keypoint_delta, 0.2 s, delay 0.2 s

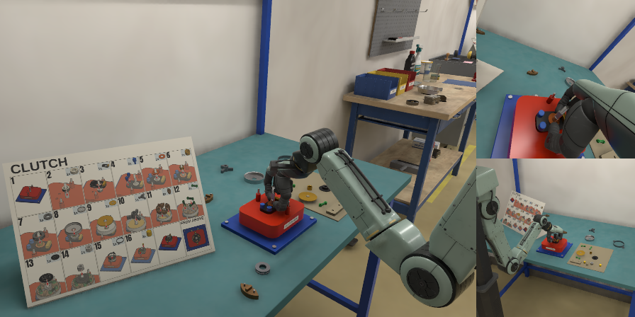R 114 519 894, -12 99 0, -28 -3 96, 11, tips 22 34 129, 24 76 131, 8 53 78, -13 51 69. Base. Camera 587, 1 39 92, 100 -3 0

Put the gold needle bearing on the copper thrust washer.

R500500500501500495499500505t500496500i499506499m500499509r500497509
